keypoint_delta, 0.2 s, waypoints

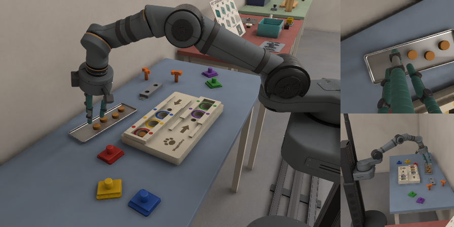R -268 495 771, -25 94 24, 21 -18 96, 42. Base. Camera 555, 0 54 84, 100 0 0

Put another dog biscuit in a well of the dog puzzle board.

R499500500498499499498499499 B500500500
